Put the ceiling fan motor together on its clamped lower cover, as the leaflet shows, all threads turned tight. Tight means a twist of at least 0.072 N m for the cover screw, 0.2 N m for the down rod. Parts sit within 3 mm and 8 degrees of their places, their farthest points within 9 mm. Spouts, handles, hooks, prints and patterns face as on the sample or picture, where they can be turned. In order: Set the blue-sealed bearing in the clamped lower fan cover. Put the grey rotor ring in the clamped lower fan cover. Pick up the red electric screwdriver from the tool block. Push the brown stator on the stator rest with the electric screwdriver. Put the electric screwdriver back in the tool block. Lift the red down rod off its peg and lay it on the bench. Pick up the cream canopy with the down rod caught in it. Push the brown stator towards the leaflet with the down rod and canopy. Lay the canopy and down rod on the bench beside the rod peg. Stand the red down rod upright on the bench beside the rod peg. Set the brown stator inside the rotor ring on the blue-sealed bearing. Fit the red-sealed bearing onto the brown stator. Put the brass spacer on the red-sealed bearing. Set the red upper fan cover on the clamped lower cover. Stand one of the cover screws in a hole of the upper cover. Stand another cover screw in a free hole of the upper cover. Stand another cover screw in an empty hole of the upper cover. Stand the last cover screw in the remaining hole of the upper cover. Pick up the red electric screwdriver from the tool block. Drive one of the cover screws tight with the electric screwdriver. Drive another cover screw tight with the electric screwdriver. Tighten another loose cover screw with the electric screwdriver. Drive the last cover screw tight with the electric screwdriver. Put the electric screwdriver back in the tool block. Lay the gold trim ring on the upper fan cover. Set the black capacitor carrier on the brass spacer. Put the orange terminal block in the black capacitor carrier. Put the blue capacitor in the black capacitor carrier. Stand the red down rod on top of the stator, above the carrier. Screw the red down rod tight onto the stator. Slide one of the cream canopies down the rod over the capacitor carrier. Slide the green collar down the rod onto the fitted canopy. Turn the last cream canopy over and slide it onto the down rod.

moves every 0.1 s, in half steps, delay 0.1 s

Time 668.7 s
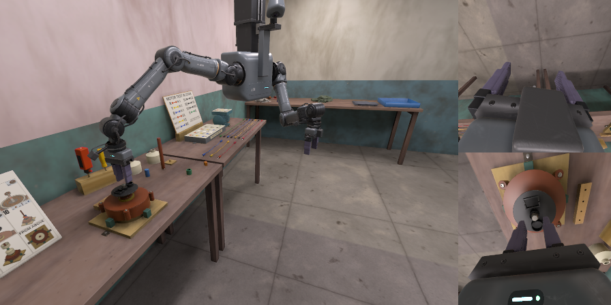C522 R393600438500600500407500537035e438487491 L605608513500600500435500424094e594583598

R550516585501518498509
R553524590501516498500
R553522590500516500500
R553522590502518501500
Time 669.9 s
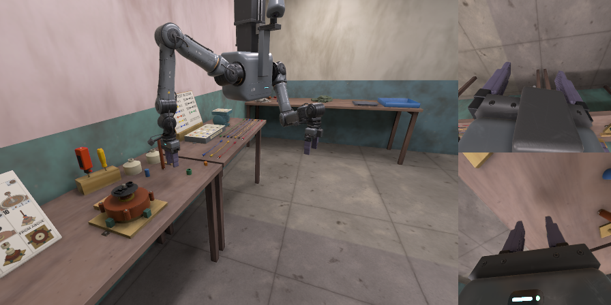C522 R427614498500600500429500570044e435469505 L605608514500600500435500424094e594583598

R553524590502518501500
R553524590502518501500
R551522590500516500500
R551522590500516500500
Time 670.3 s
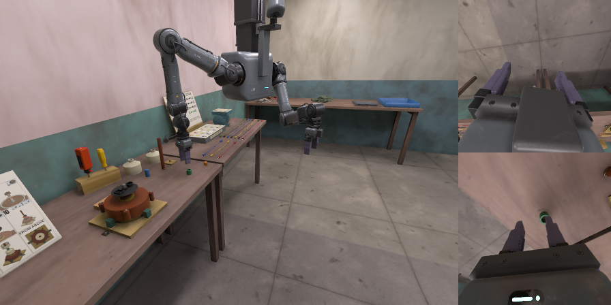C522 R439619518500600500439500579044e433475503 L605608514500600500435500424094e594583598

R551522590500518500500
R553524590500518500500
R551524590500516500500
R552524588501516498500e508626456
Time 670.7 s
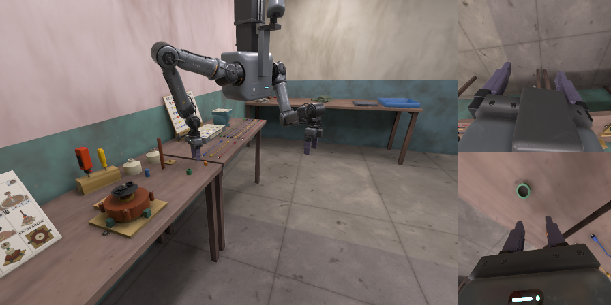C522 R451624538500600500450500587044e430492498 L605608514500600500435500424094e594583598

R546524580500516500500e512636464
R530524558500512500500e507610485
R516524528498506499500
R506516513
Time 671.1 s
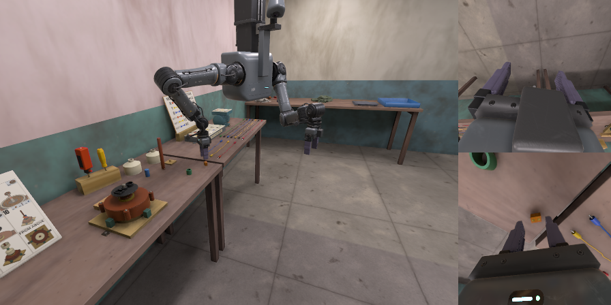C522 R458630550500600500458500591044e432516493 L605608514500600500435500424094e594583598

hold
R502502501
hold
hold
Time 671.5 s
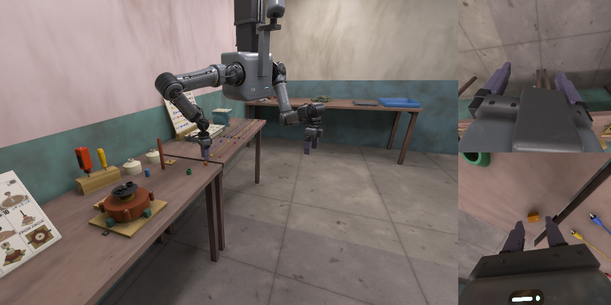C522 R458631551500600500458500591044e432518493 L605608514500600500435500424094e594583598

R501508498
R501518496
R501526496
R501530498502500501500
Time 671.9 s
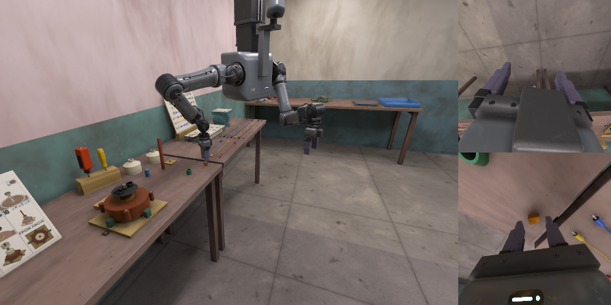C522 R458634550500600500458500591044e433520493 L605608514500600500435500424094e594583598

R500528500
R500520500
R502510501
R501504498
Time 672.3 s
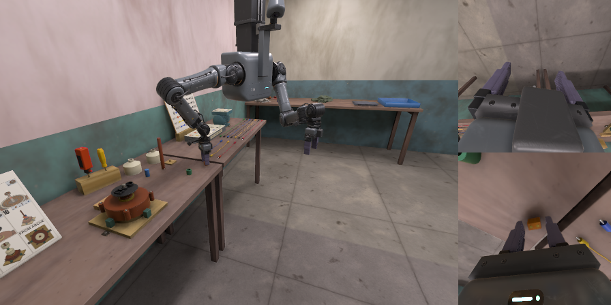C522 R459639550500600501458499591044e433523493 L605608514500600500435500424094e594583598

hold
R500500500500498500460
R499500502500500500460
R499500502500500500460
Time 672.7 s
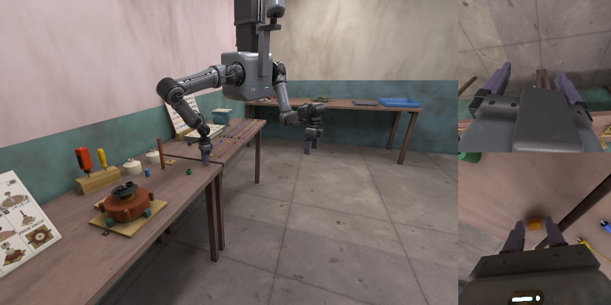C522 R459639550500600500458499591044e433523493 L605608514500600500435500424094e594583598

R500500500
R501500498500500500463
hold
R500500500
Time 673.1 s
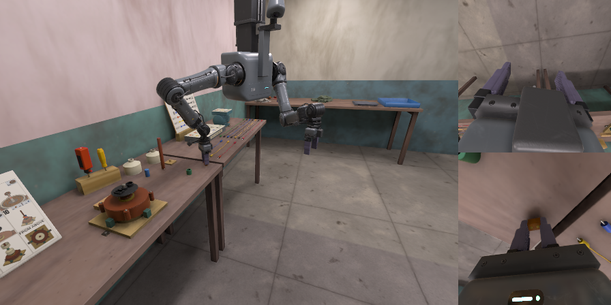C522 R459639550500600500457499590025e433523493 L605608514500600500435500424094e594583598

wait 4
R497486495
R492470487500498500500
R475466459500492500500
R460470428500488500500
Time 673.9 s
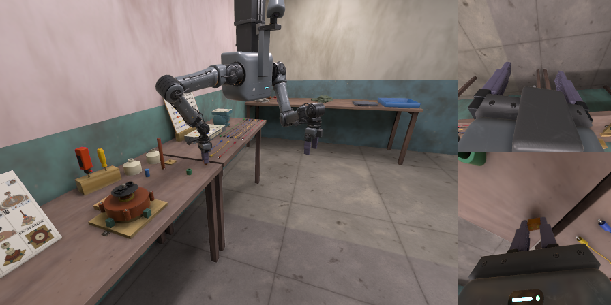C522 R457635548500600501456499590025e432514493 L605608514500600500435500424094e594583598

R450472413501486498500
R448470412501484498500
R450470413500484500500
R452472413499484502500
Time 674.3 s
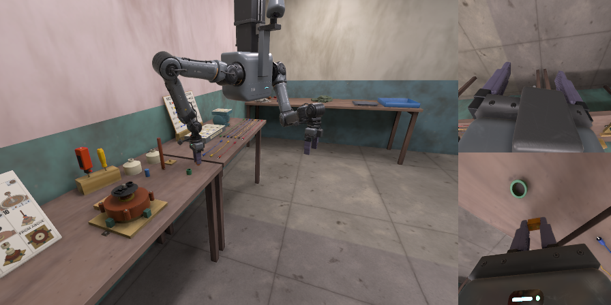C522 R446628529500600500446500584025e433489495 L605608514500600500435500424094e594583598

R450472413500484500500e508432521
R450472413500484500500
R450470413500484500500
R452472413500484500500
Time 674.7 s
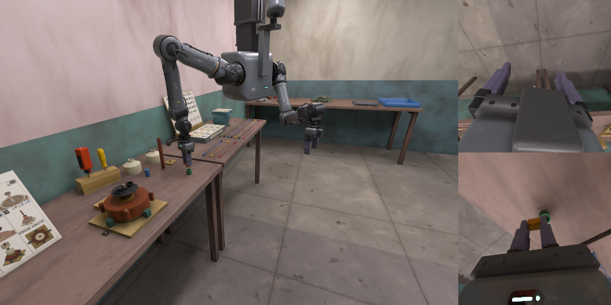C522 R435622510500600500436500577025e436476499 L605608514500600500435500424094e594583598

R450472413500486500500
R450472413500486500500
R450470413497484501500
R451470415497484501500
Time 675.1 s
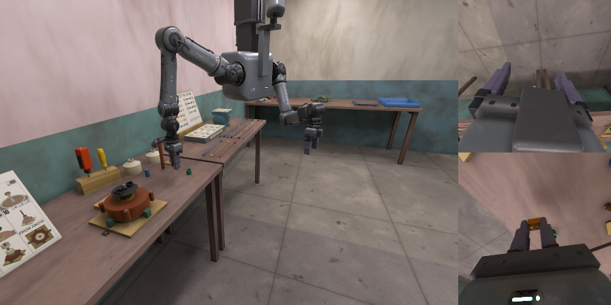C522 R424616491500600501428500569025e438471500 L605608514500600500435500424094e594583598

R452472413500484500500
R450472413500484500500
R450472413500484500500
R450472415500484500500
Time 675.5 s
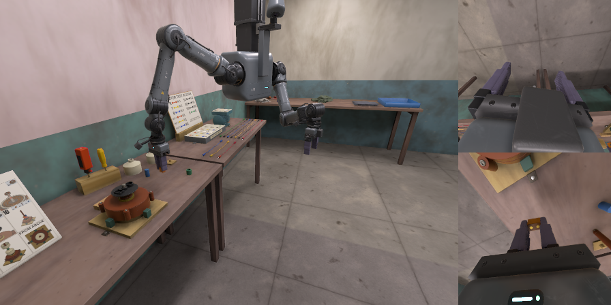C522 R413609472500600500420500560025e439472498 L605608514500600500435500424094e594583598

R452472413500484500500
R452472413497486501500
R450472413497486501500
R450472413500484500500
